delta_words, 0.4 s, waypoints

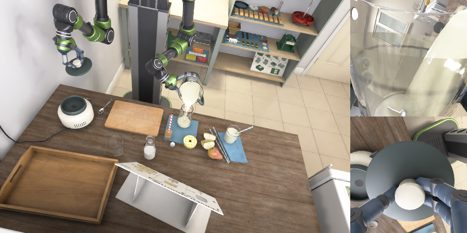R -411 740 890, 17 98 10, 46 -17 87, 22, tips 0 -20 144, 12 18 146, -12 20 145. L 197 811 874, 99 0 -15, -5 95 -31, 105, tips 0 62 145, 12 -62 147, -12 -59 147. Base. Camera 1010, 10 78 62, 99 -12 0

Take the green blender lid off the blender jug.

R right 0 close 15t500531484i500476489m500473488 L left 1 up 3 tipaway 1 close 15t500457498i500534501m500534499 B500500500
